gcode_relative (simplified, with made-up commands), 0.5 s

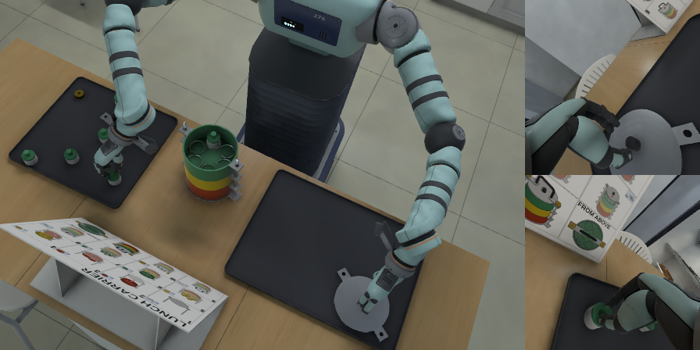R 684 -294 47, 0 0 -100, 82 -57 0, 3, tips 13 29 105, 13 53 105, 5 37 62. L 715 406 64, 0 0 -100, -98 17 0, 34, tips 13 -15 105, 20 -62 105, 5 -62 105. Base. Camera 1118 222 1125, -48 -13 -87, -40 91 8

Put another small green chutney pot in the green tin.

T1 G91 G1 X0.0 Y1.3 Z19.4 A0.0 B0.0 C0.0 S0.0
T1 M100 (thumb) 1.0 8.9 -3.8
T1 M100 (index) 1.8 -7.9 -2.9
T1 M100 (middle) -0.4 0.4 -2.5
T2 G91 G1 X0.0 Y0.0 Z0.0 A0.0 B0.0 C0.0 S29.2
T2 M100 (thumb) 0.1 -1.1 -0.1
T2 M100 (index) 0.2 1.4 0.1
T2 M100 (middle) 0.0 0.1 -0.3
